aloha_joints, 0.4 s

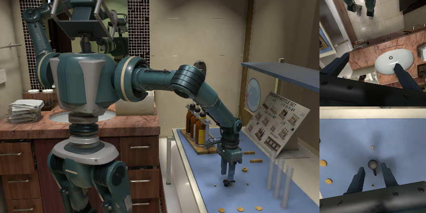R joints 72 125 -114 106 -90 51 -154, 102 -595 912, 0 0 -100, 73 68 0, 40. L joints -16 142 54 90 143 -109 42, 346 231 1414, 0 0 -100, 0 100 0, 110. Torso joints 494. Base. Camera -854 -758 1462, 87 41 -28, 43 -90 0
[-0.275, 2.477, 0.939, 1.563, 2.494, -1.900, 0.730, 1.00, 1.264, 2.180, -1.985, 1.850, -1.569, 0.886, -2.689, 0.36, 0.494, 0.000, 0.000, 0.000]

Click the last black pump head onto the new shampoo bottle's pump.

[-0.275, 2.476, 0.938, 1.563, 2.494, -1.901, 0.730, 1.00, 1.273, 2.129, -2.057, 1.813, -1.579, 0.820, -2.674, 0.36, 0.494, 0.000, 0.000, 0.000]
